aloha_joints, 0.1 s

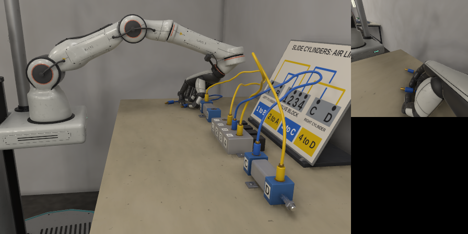R joints 5 58 52 -104 -138 124, 605 11 0, -42 -16 -89, -36 93 0, 9, tips 24 45 155, 25 89 157, 9 61 105, -14 57 94, -30 55 85. Torso joints 447. Base. Camera 244 -1207 332, 24 93 -28, 97 -25 0
[0.089, 1.014, 0.911, -1.823, -2.401, 2.168, 0.07, 0.024, 0.045, 0.155, 0.025, 0.089, 0.157, 0.009, 0.061, 0.105, -0.014, 0.057, 0.094, -0.030, 0.055, 0.085, 0.447, 0.000, 0.000, 0.000]

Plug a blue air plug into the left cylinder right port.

[0.090, 1.016, 0.914, -1.831, -2.391, 2.157, 0.06, 0.024, 0.046, 0.155, 0.025, 0.087, 0.157, 0.009, 0.061, 0.105, -0.014, 0.057, 0.094, -0.030, 0.055, 0.085, 0.447, 0.000, 0.000, 0.000]
